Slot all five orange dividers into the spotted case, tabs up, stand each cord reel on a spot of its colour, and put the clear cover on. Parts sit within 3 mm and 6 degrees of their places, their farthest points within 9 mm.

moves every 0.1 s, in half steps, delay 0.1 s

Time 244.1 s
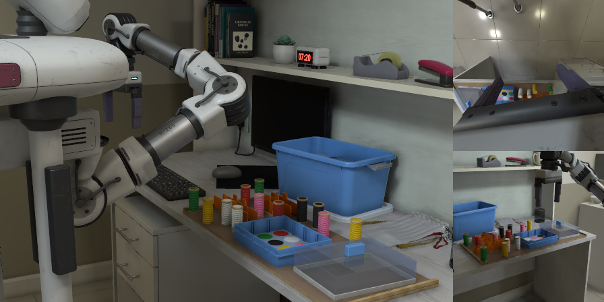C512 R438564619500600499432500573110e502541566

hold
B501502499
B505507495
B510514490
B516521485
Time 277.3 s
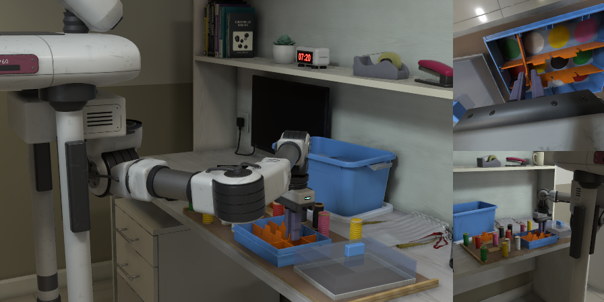C512 R542629604500600500452500588013e508578522

R500438504500502500500
R499450522500512500500
R498470541500522500500
R497488558500532500500
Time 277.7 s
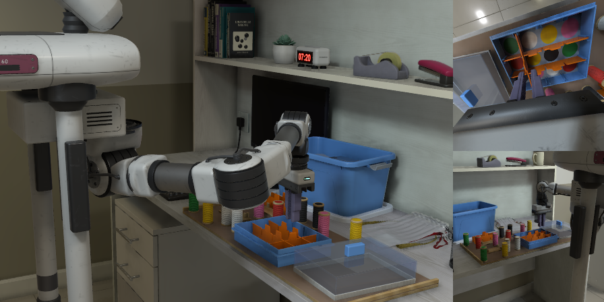C512 R542619609500600500459500591013e510572526

R497498567500536500500
R497500572500538500500
R497500572500540500500
R497500572503540499500
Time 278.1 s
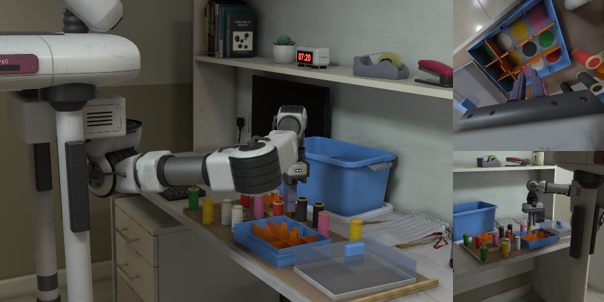C512 R541618624500600499486501599013e517569538

R498500570503540499500
R495500571500538500500
R495500571500538500500
R497500572500540500500
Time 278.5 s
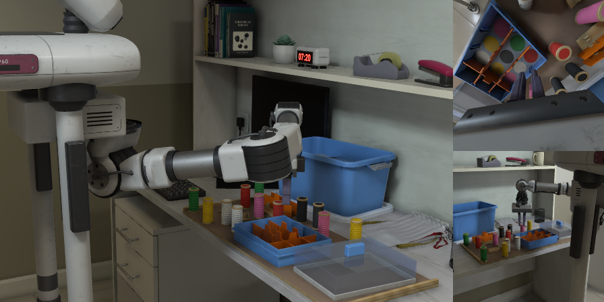C512 R541618639500600499515501599013e523567551

R498500570503540499500
R497500572503538499500
R497500572500538500500
R497500572500540500500
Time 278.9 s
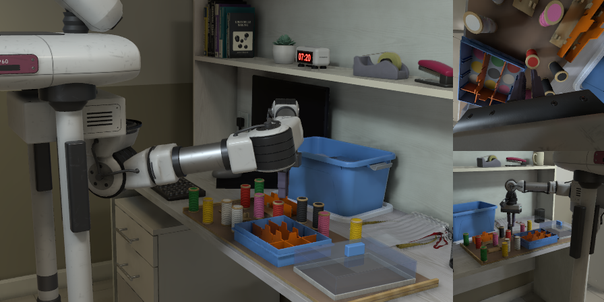C512 R540618654500600500543501590013e526565566

R495500571501540498500
R496500569503538499500
R498500570502538501500
R497500572500540500500
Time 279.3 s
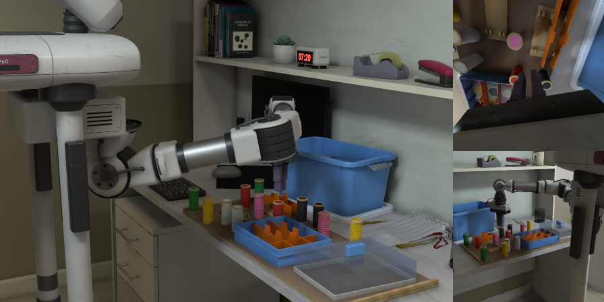C512 R540618669499600500568500574013e527564580

R495502571501540498500
R496504565501536498500
R499506559502532501500
R498508541502522501500
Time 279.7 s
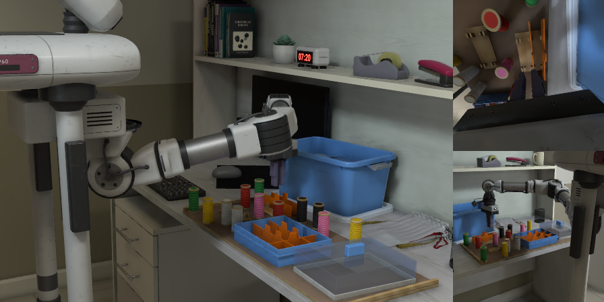C512 R539619683499600500585501553013e526564594

R499510522501512498500
hold
hold
R500500500
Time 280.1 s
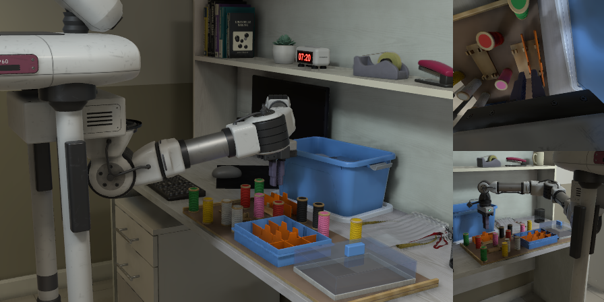C512 R539620686500600500588500548013e525564597

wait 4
R502510501
R502520501
R503532499
R503536499500498500500
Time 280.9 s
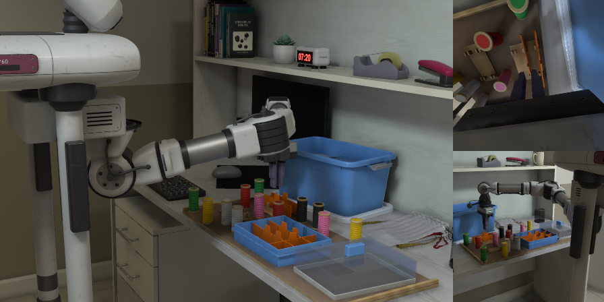C512 R539623686500600500588500548013e526566597

R502534501
R500528500500500500497
R500520500
R500514500
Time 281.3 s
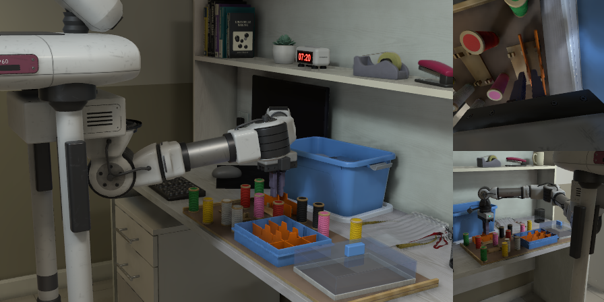C512 R539630686500600500587500549013e526569597

hold
R500502500500500500497
hold
R500500500500500500497
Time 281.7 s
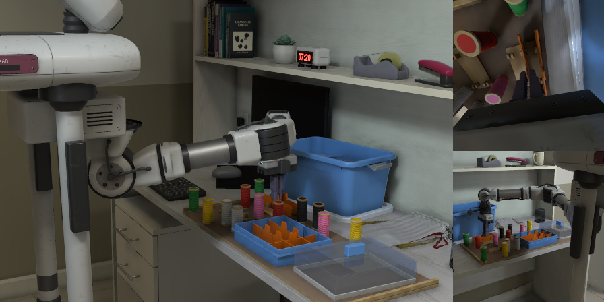C512 R539631686500600500587500549007e526569597

hold
hold
hold
hold
R500484500
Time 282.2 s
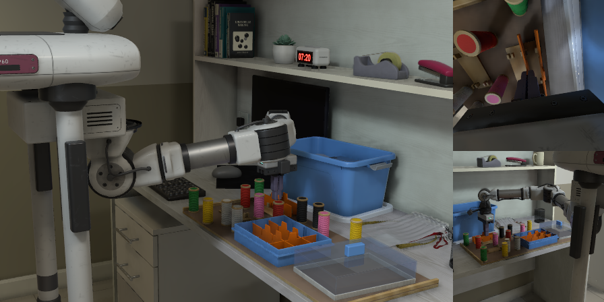C512 R539631686500600500587500549002e526569597

R500466500
R500440500
R501422498
R500420496500496500500
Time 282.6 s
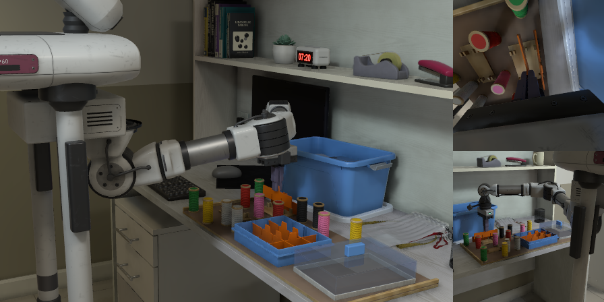C512 R539620686500600500587500549002e525564597

R499434488500492500500
R498460471499482502500
R498482453499470502500
R499496442500464500500
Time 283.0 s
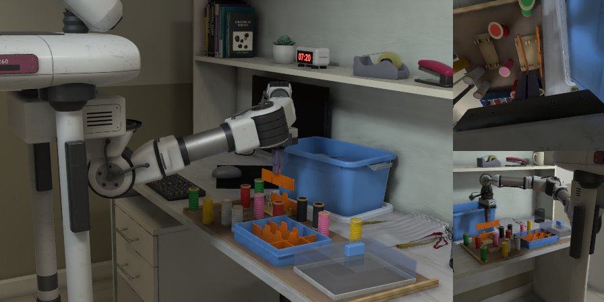C512 R539610680500600500580500560002e525559592

R498498439500462500500
R498500439500462500500
R498502439497460501500
R498502439497460501500
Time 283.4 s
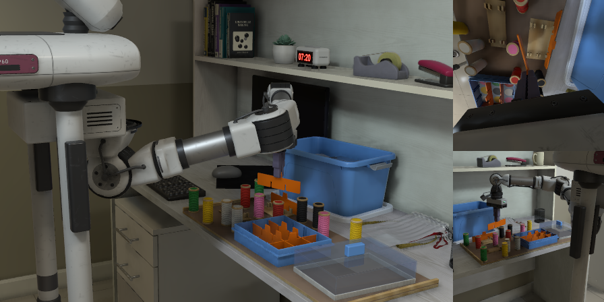C512 R538610667500600500560500580002e526560578

R498500439500462500500
R498500439500462500500
R499500437500462500500
R498500439497462501500
